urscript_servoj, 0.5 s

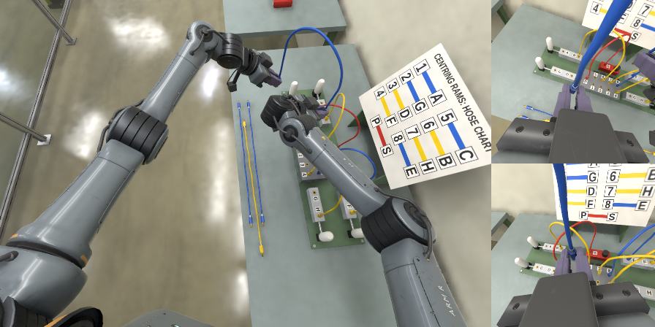R joints 58 6 -74 66 -2 -101 101, 669 -94 348, 57 -63 -53, -74 -68 2, 14. L joints 63 9 -27 36 -64 -24 23, 742 76 359, 38 -59 -71, -84 -54 0, 14. Torso joints 627. Base. Camera 213 17 934, 35 11 -93, 29 -96 0
servoj([1.0155, 0.1057, -1.2991, 1.1550, -0.0351, -1.7589, 1.7672]) # right
rq_move(218) # right
servoj([1.1019, 0.1618, -0.4710, 0.6226, -1.1246, -0.4105, 0.4001]) # left
rq_move(218) # left
set_torso([0.627])
set_base([0.000, 0.000, 0.0000])

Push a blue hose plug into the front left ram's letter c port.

servoj([1.0156, 0.1071, -1.2982, 1.1556, -0.0354, -1.7581, 1.7665]) # right
rq_move(255) # right
servoj([1.1030, 0.1603, -0.4718, 0.6209, -1.1236, -0.4108, 0.3997]) # left
rq_move(255) # left
set_base([0.001, -0.001, 0.0002])
